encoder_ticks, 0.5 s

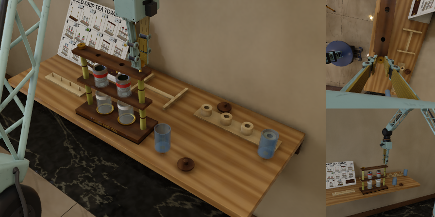R joints -7 33 105 0 41 -71, 765 85 326, 0 0 -100, 98 -21 0, 27. Torso joints 162. Base. Camera -164 -387 957, 72 30 -63, 39 -92 0
1974,2428,3246,2052,2517,1236,27,162,0,0,2048

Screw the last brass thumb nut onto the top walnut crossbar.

1974,2432,3247,2052,2511,1236,18,162,0,0,2048
